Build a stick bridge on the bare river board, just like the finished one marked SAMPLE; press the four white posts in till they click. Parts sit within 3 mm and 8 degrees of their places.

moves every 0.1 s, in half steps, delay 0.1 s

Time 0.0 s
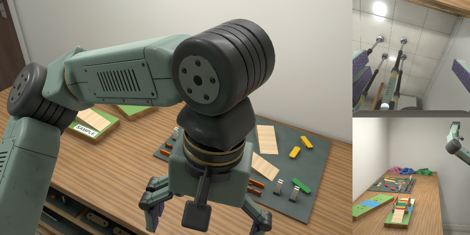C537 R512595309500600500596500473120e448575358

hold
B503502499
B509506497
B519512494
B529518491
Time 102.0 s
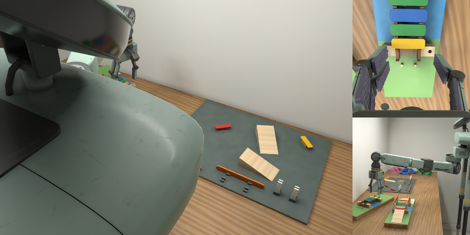C537 R457651510495600506578500563072e439606420

R587494453497510500500e486502493
R594502450497514500500e492512499
R597510447496516498500e497508500
R602510446496518498500e505506503
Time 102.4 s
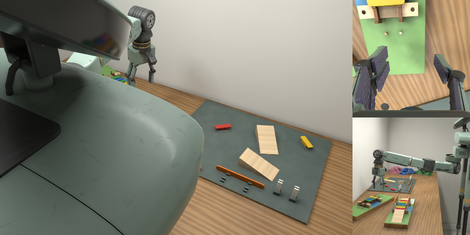C537 R474650500495600505583501556072e436606418

R602512446497518497500
R601512449497518497500
R598512449495516497500
R602512446495516497500
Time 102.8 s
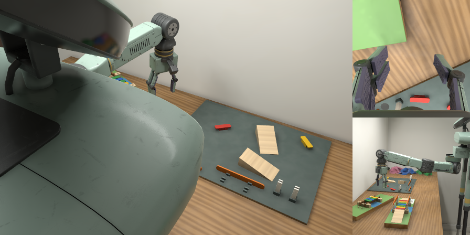C537 R495652489497600504589501545072e437607419

R598510449496516498500
R600510447497518497500
R600510447497518497500
R599512446497518497500
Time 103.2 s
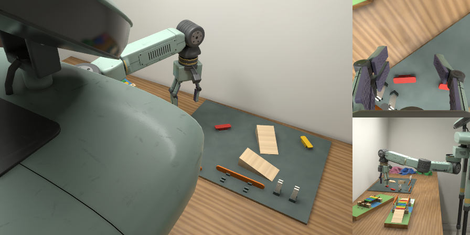C537 R515655478498600502594501535072e445608422

R597514447499516498500
R596518448499516498500
R593522451499512498500
R582526457497508497500
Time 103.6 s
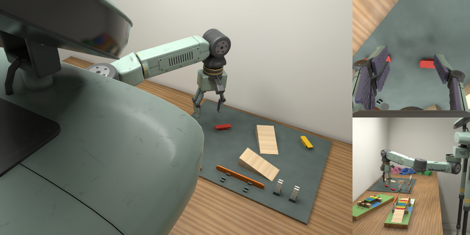C537 R535658467499600501597500524072e455609425

R560530469499504498500
R537530481
R518524490500502500500
R509516495
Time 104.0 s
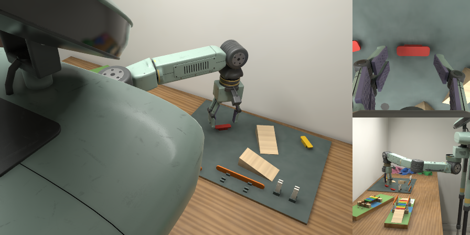C537 R546663461500600500598500521072e463612427

R502508499
hold
hold
R500500500
hold
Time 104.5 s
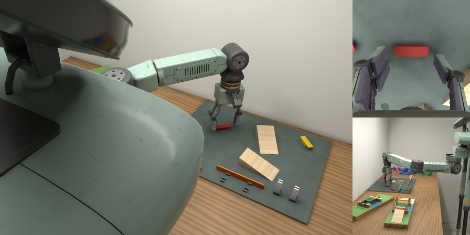C537 R547665461500600500598500520072e464613427

R500504500
R500506500
R500508500
R500508500500500500491
R500510500
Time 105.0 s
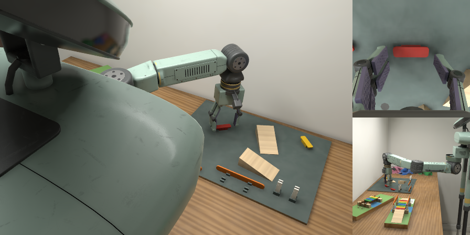C537 R547666461500600500598500520072e464613427

R500510500
R500508500
hold
hold
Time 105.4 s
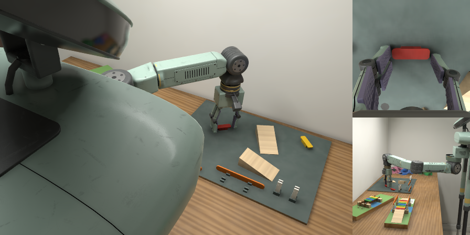C537 R547668461500600500598500520063e463614427

R500498500500500500460
R500498500500500500460
R500500500500500500460
R500500500500500500460
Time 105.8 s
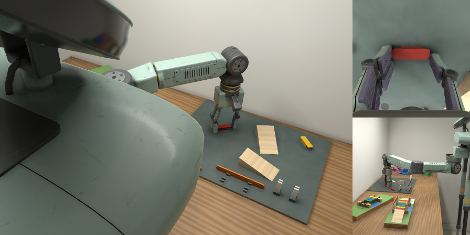C537 R547668461500600500598500520058e463614427

R500500500500500500490
R500500500500500500490
R500500500500500500490
hold
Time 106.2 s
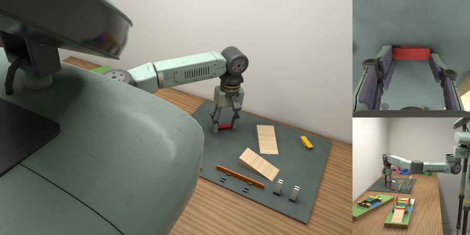C537 R547668461500600500598500520057e463614427

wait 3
R500486500
R497472503
R484460509
R465460517500498500500
R437460531500494500500
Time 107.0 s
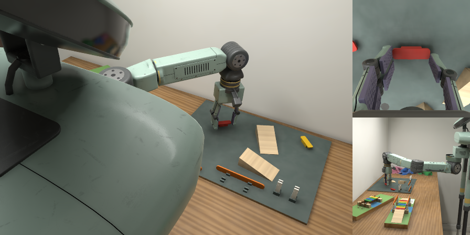C537 R546663462500600500598500520057e463612427

R416466544500490500500
R403474550497486500500e440498486
R399482551498484501500
R396484551500482500500
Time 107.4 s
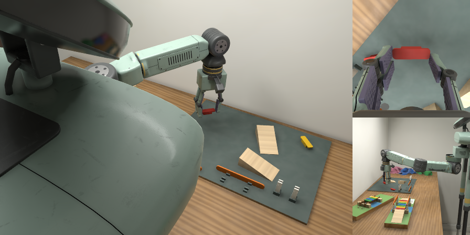C537 R530656470500600500596500526057e453609425

R396486551501482502500
R397486552500482500500
R397486552500482500500
R397486552501482502500
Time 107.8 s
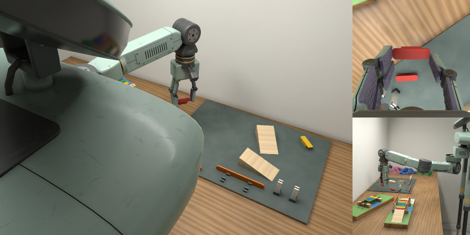C537 R508653481500600500592500539057e442608421

R394486552501482502500
R396486554501482502500
R397486552500482500500
R396488554501482502500
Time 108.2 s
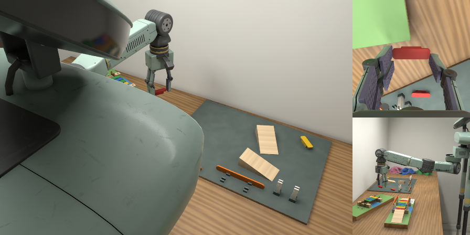C537 R487650491501600500587500550057e436607419

R397492552501484502500
R402498551501486502500
R412506545501490502500
R435518532
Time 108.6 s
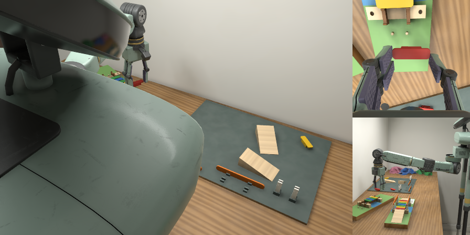C537 R466648502501600499580500560057e437605419

R459524523501498502500
R482524513
R495518504
R500512500
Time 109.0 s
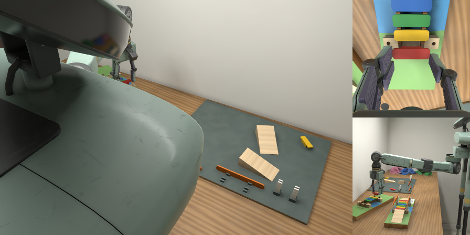C537 R456652507501600500578500562057e440607420

R500504500
hold
hold
hold
R500502500
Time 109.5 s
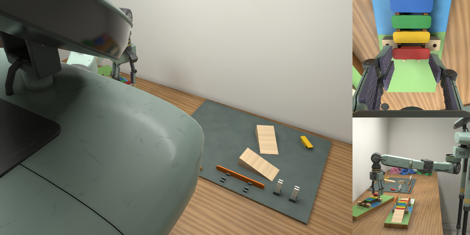C537 R456653507500600500579500562057e439608420

R500504500
R500510500
R500514500
R500518500
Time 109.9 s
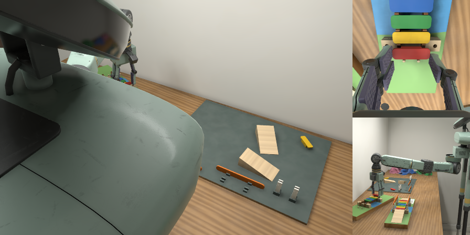C537 R456655507500600500579500562057e439608420

R498516501
R500510500
R500504500
hold
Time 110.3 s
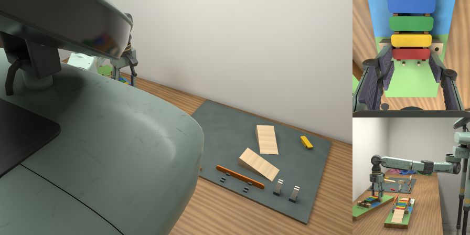C537 R456657508500600500579500562057e438610420

hold
R500502500500500500515
R500502500500500500511
hold
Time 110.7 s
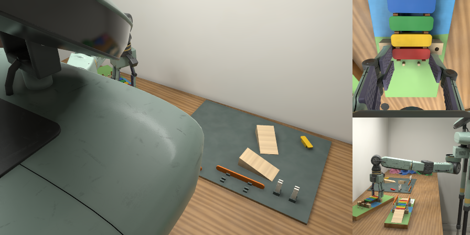C537 R456658508500600500579500562059e438610420

hold
hold
hold
R500492500
R500480500
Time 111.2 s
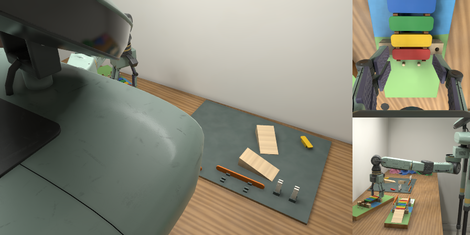C537 R456658508500600500579500562068e438610420

R510468496500500500508
R523464490
R547468481500502500500
R569478469500504500500
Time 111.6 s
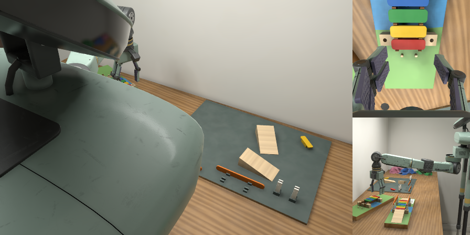C537 R459651506500600500579500562076e439607420

R589486459500510500500
R601492454500514500500
R608498454499518498500
R607504455499520498500
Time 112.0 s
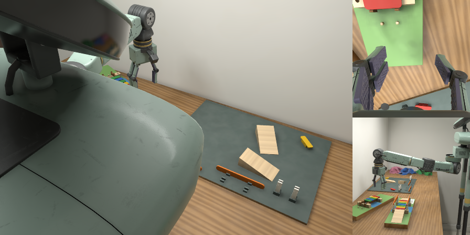C537 R478649498500600501583500556076e437605419

R607506455499522498500e525508513
R607504452499522498500e527510513
R607504452499520498500
R607506452500520500500
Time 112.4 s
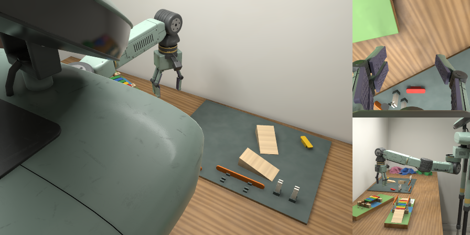C537 R499649488500600500591500543076e441606421

R608506454500522500500
R607504455500522500500
R608504454499522498500
R607506452499522498500
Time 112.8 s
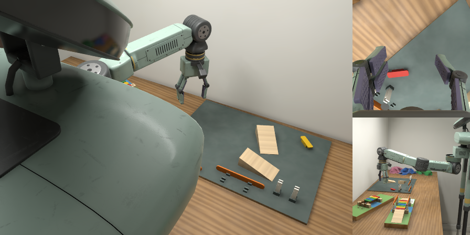C537 R522650479500600501596500528076e450607424

R605506453499522498500
R605504453500522500500
R605504453500520500500
R605504453500520500500
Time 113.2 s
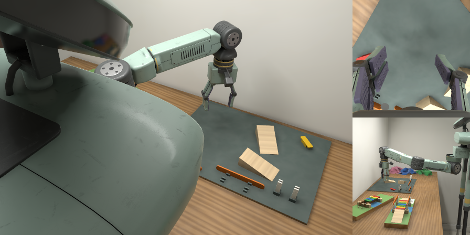C537 R543652469500600500599500513076e463607426

R608506454500520500500
R610508452500520500500
R602512456502516499500
R598518457500512497500
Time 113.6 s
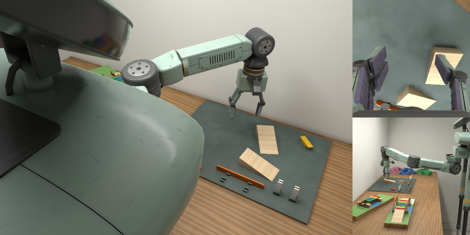C537 R566653459499600500600501499076e481606426

R577524467499508498500
R557526474500504500500
R532524485
R515520493502500499500
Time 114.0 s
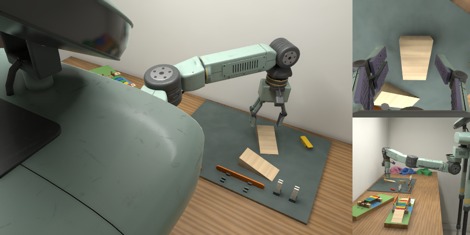C537 R580658452499600500600501494076e495608424

R504514499
hold
hold
R500500500
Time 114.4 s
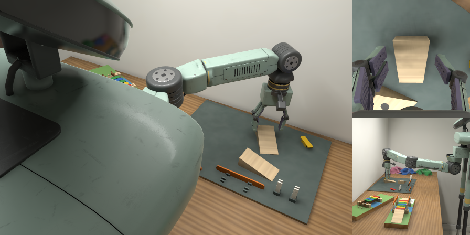C537 R581660452500600500600500494076e496610424

hold
R500504500
R500508500
R500520500
R500536500
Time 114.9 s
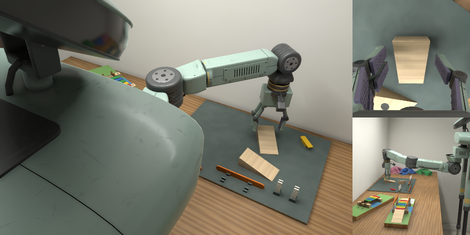C537 R581661452500600500600500494076e496610424

R502542499500500500487
R500530500
R500514500
hold
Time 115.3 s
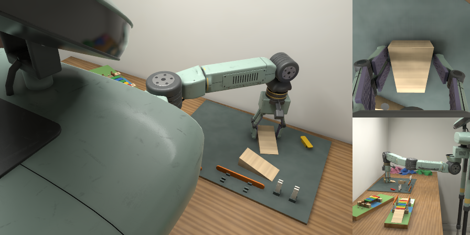C537 R581668452500600500600500494068e496614424

hold
R500500500500500500460
R500500500500500500460
R500500500500500500460
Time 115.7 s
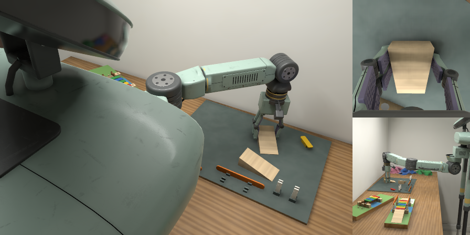C537 R581668452500600500600500494058e496614425

R500500500500500500490
R500500500500500500490
R500500500500500500490
hold
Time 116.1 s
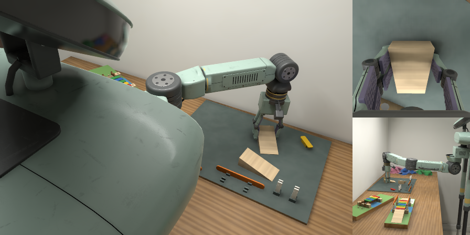C537 R581668452500600500600500494057e496614425

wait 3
R500486500
R498472501
R486462505
R468460512500498500500
R442464524500494500500
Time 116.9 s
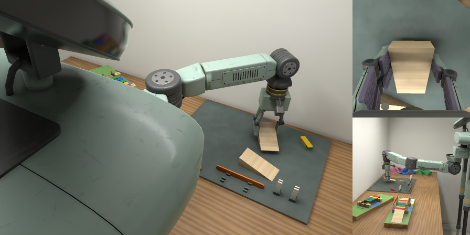C537 R581664452500600500600500494057e495612424

R423468533499492498500e430494511
R407476539497488500500
R399482540498484501500
R398488541500482503500
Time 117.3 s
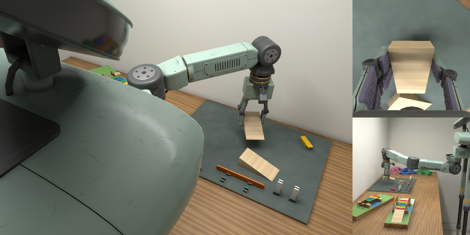C537 R566657458501600500600499500057e482610427

R394488542500480500500
R396488543498478501500
R398488541498478501500
R398490541498478501500
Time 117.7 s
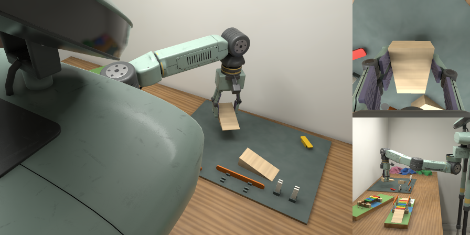C537 R544655467501600500599499514057e465608426

R394490542500478500500
R394488542500478500500
R398488541501478502500
R398490541501478502500
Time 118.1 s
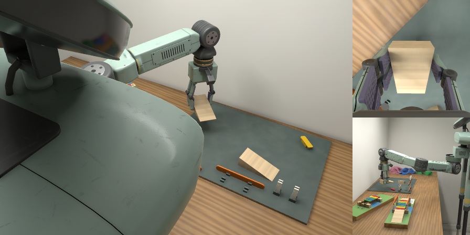C537 R523653476501600500596500529057e451607424

R398490541500480500500
R396490543500480500500
R396490543500478500500
R396490543500478503500
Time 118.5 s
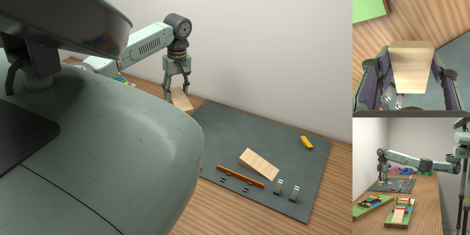C537 R502650484501600500590499543057e440606420

R398490541500480503500
R396492543501480502500
R398494541500482500500
R404502539500488500500
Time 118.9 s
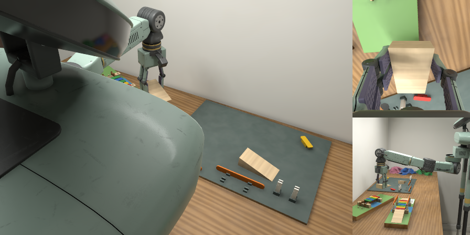C537 R481649493500600500583500556057e435605418

R415510534501492502500
R439520524
R463522516501498502500
R485522507
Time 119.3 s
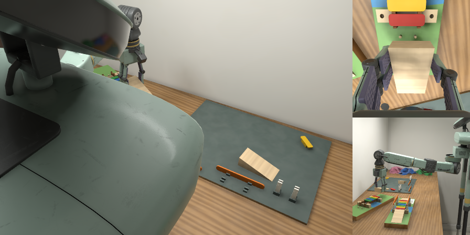C537 R463650500500600500579500562057e433606417

R494518502
R500510500
hold
hold
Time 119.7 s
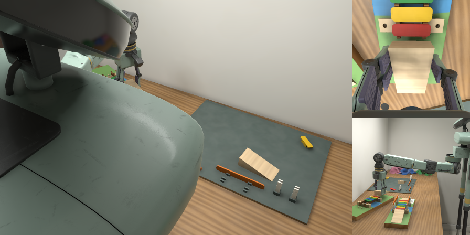C537 R461654501500600500579500562057e432608417

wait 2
R500500500
R500504500
R502514499
R502522499
R500528500
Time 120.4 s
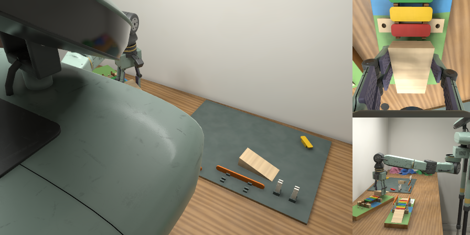C537 R461655501500600500578500562057e432609417

R500528500
R498524501
R498516501
R498512501
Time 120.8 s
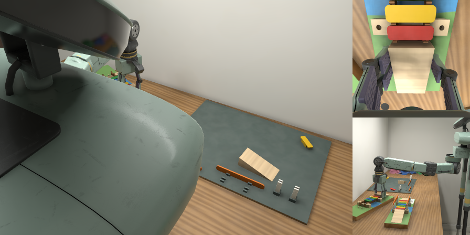C537 R461661501500600500579500562057e431611417

R500514500
hold
hold
hold
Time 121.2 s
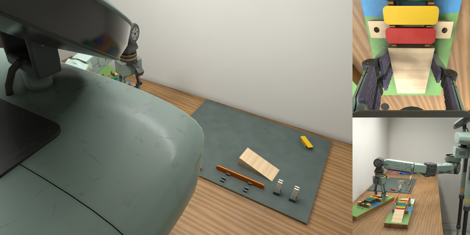C537 R461663501500600500578500562057e431612417

R500502500500502500514
R500502500500502500512
R500502500500500500500
hold
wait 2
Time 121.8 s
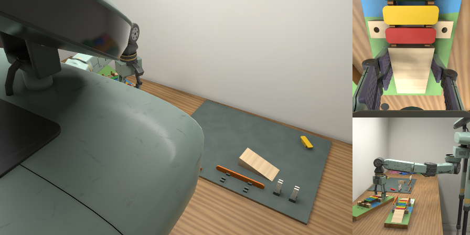C537 R461663501500600500579500562057e431612417

hold
R500500500
R500492500
R500480500
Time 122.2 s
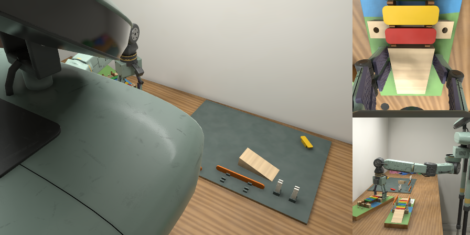C537 R461663501500600500579500562070e431612417

R500462500
R502450499
R513448497
R530456489
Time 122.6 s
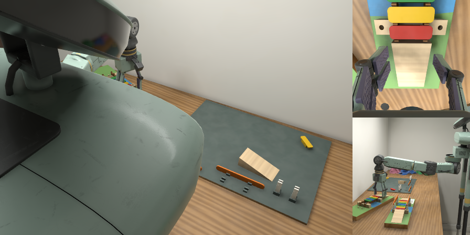C537 R461657501500600500579500562070e432609417

R557470480500496500500
R580482470500492500500e510498505
R598492463500488500500
R603500460500486500500
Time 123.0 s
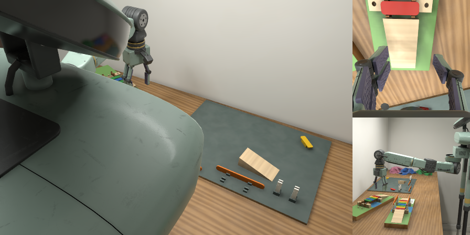C537 R472650497500600500577500564070e433606417

R606504460499480498500
R608506459499476498500
R608508459499474498500
R611508459500474500500
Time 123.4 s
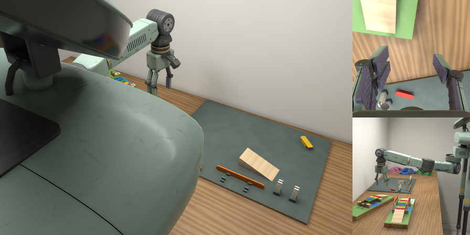C537 R493650489500600500568500574070e438606419

R606506460500474500500
R608506459499474498500
R608506459499474498500
R611508459500474500500
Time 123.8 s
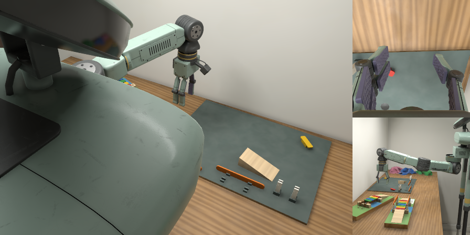C537 R515651481499600500553500585070e448606423

R608508459500474500500
R606508460502474499500
R608506459500474497500
R606506460499474498500
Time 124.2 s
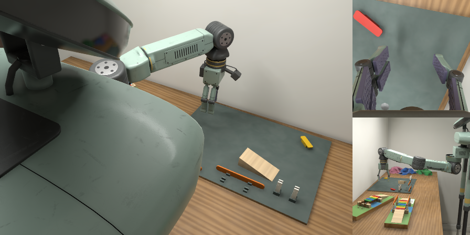C537 R538653472499600500536500593070e462605426

R611506459500474500500
R606508460502474499500
R608508459502474499500
R608508459502472499500
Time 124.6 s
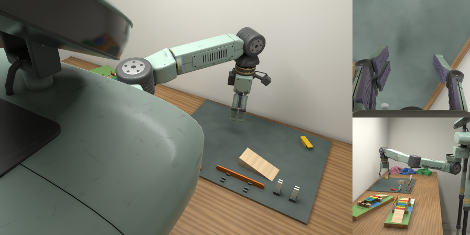C537 R560654464499600500518500598070e479605426

R608506459500474500500
R608506459500474500500
R606508460502476499500
R608510459502480499500
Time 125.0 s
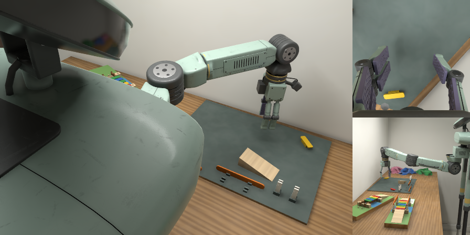C537 R582656455499600499498501600070e499606422

R603516460502484499500
R599522461502488499500
R579526471502492499500
R557528480
